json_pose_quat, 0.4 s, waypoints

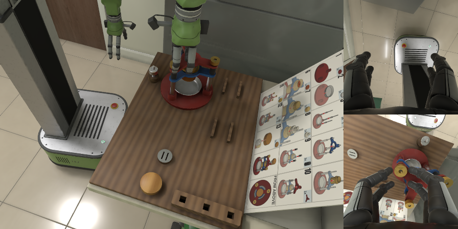R 527 -262 1033, 0 0 -100, -13 99 0, 32, tips 18 -24 147, 18 24 147, -18 23 146, -18 -23 146. L 209 161 696, 0 0 -100, 0 -100 0, 126, tips 18 74 147, 18 -74 147, -18 -74 147, -18 74 147. Base. Camera 536 -793 1526, -2 58 -81, 99 12 6
{"right": {"position": [0.527, -0.262, 1.033], "rotation": [0.002, 0.066, -0.998, -0.001], "gripper": 0.032, "thumb": [0.018, -0.024, 0.147], "index": [0.018, 0.024, 0.147], "middle": [-0.018, 0.023, 0.146], "ring": [-0.018, -0.023, 0.146]}, "left": {"position": [0.209, 0.161, 0.696], "rotation": [0.000, 1.000, 0.000, -0.001], "gripper": 0.126, "thumb": [0.018, 0.074, 0.147], "index": [0.018, -0.074, 0.147], "middle": [-0.018, -0.074, 0.147], "ring": [-0.018, 0.074, 0.147]}, "base": [0.000, 0.000, 0.000]}

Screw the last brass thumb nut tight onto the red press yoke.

{"right": {"position": [0.516, -0.249, 1.033], "rotation": [0.002, 0.534, -0.846, 0.001], "thumb": [0.018, -0.024, 0.146], "index": [0.018, 0.025, 0.147]}}
